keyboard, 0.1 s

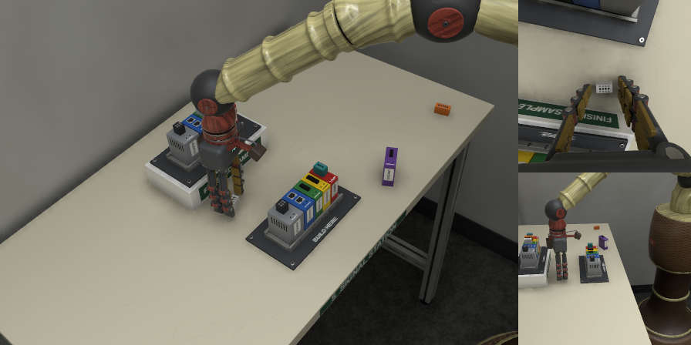R -135 931 831, 0 100 0, -46 0 -89, 49. Camera 1842, -6 72 69, 100 8 0

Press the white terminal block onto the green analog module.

> x29
